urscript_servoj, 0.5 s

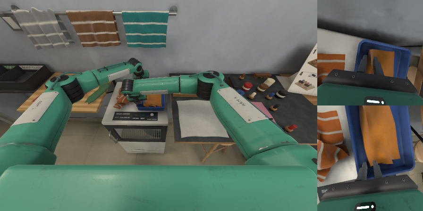R joints 80 -3 -99 79 -119 89 -96, 599 114 830, 34 -18 -92, -1 -98 19, 19. L joints 78 21 -91 62 76 -59 46, 804 113 829, 34 -18 -92, -1 -98 19, 19. Torso joints 604. Base. Head 0 52. Camera 132 2 1388, 61 0 -79, 0 -100 0
servoj([1.4030, -0.0560, -1.7346, 1.3747, -2.0773, 1.5451, -1.6712]) # right
rq_move(210) # right
servoj([1.3682, 0.3721, -1.5839, 1.0887, 1.3275, -1.0216, 0.7956]) # left
rq_move(210) # left
set_torso([0.604])
set_base([0.000, 0.000, 0.0000])
set_head([0.0024, 0.9065])

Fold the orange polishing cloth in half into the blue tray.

servoj([1.4568, 0.0311, -1.6501, 1.5425, -2.0154, 1.5663, -1.6171]) # right
rq_move(199) # right
servoj([1.4718, 0.3806, -1.6174, 1.2054, 1.3161, -1.1759, 0.8867]) # left
rq_move(199) # left
set_base([0.000, 0.000, 0.0002])
